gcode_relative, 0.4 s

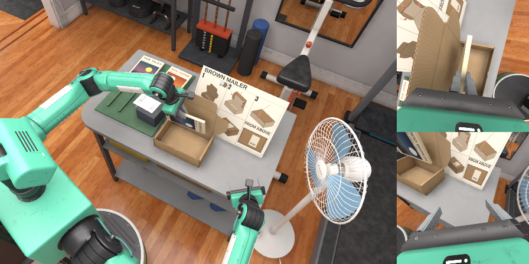R 617 -406 154, 66 51 -55, 72 -64 26, 110. L 647 -45 227, 33 -25 -91, -91 -32 -24, 10. Base. Camera 107 -532 1192, 45 33 -83, 68 -73 7

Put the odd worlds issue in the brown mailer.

T1 G91 G1 X-0.1 Y0.3 Z0.1
T2 G91 G1 X5.7 Y-11.0 Z-0.5 A0.5 B-0.3 C-2.2 S0.0
